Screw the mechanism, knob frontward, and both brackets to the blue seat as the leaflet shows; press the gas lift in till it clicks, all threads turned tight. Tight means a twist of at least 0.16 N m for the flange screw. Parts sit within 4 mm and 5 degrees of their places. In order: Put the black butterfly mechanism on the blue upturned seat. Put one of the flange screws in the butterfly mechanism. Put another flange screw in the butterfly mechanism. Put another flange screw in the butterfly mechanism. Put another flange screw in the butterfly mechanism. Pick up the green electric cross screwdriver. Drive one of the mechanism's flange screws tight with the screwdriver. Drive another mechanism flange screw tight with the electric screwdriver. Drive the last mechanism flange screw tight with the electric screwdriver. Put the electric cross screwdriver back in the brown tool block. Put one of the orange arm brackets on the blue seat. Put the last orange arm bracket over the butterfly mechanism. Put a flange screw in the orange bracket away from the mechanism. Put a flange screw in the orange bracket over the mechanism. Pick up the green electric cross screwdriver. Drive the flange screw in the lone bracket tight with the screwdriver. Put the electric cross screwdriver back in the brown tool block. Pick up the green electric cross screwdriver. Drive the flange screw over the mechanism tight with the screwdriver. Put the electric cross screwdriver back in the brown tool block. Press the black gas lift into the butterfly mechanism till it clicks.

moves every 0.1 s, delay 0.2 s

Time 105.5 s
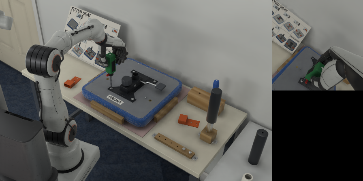C539 R468761626499600500561500579036t524539676i529596678m505595678r482589673l461592655e423672500

hold
hold
hold
hold
hold
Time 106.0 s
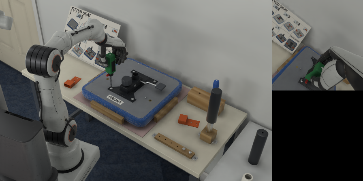C539 R468761626500600500561500579036t524539676i530596678m506595678r482589673l461592655e423672500

hold
hold
hold
hold
Rt505532490i499480494m500487495
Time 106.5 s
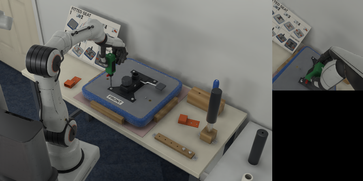C539 R468761626500600500561500579036t523539676i530595678m506596678r482589673l461592655e423672500

hold
Rt510533490
Rt513533490i499482495m500485495
Rt516534489i499484495
Rt518535489
